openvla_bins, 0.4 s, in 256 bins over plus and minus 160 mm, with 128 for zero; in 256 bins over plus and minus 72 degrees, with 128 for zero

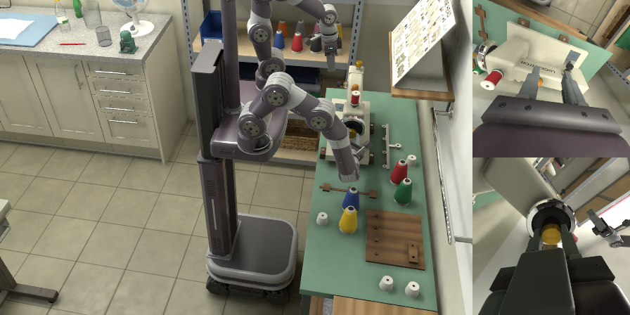R 453 -90 1865, 21 -66 72, -87 -46 -17, 37. L 390 -381 1948, 18 72 67, 5 -68 73, 43. Base. Camera 1418, -4 -74 -67

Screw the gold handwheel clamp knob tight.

128 128 128 145 75 185 73 128 128 128 128 128 128 117 128 128 128
